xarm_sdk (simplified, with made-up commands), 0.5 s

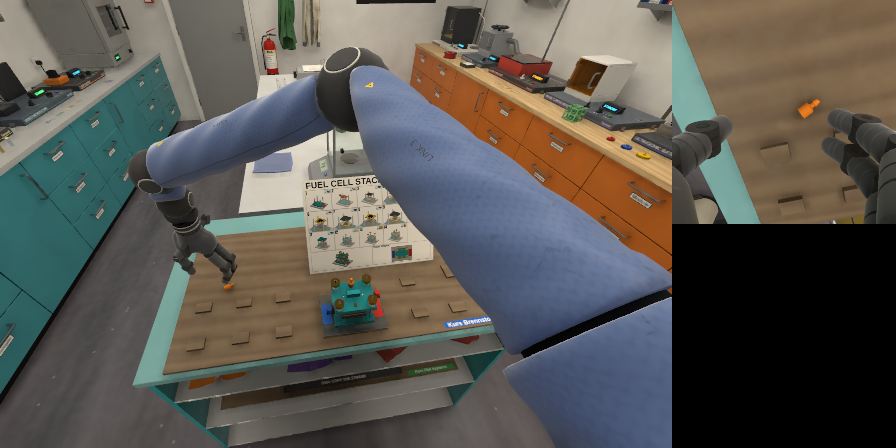R 682 329 92, 1 0 -100, -21 -98 0, 90, tips 0 -62 177, 15 52 178, -15 50 178. Base. Head -4 42. Camera 141 -5 753, 74 -5 -67, -6 -100 0
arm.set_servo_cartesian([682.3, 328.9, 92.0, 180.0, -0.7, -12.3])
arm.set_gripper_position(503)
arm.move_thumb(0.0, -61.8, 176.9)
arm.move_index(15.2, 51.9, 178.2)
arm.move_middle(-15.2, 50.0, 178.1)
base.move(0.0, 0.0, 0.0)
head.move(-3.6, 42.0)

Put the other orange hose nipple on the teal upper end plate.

arm.set_servo_cartesian([681.9, 315.4, 92.0, 180.0, -0.6, -24.8])
arm.set_gripper_position(280)
arm.move_thumb(0.0, -42.1, 168.4)
arm.move_index(15.2, 28.4, 160.4)
arm.move_middle(-15.2, 27.7, 160.4)
head.move(-3.8, 42.0)
